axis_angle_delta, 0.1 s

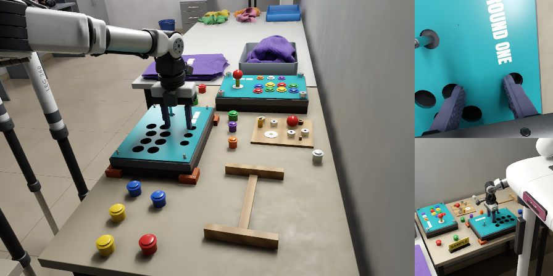R 637 118 62, 1 -1 -100, 99 15 1, 52. Base. Camera 1004 -554 480, -33 78 -52, 93 35 -7

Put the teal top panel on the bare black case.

position: 0.0 0.0 0.0; gripper: 6.6
base: 0.0 0.0 0.0
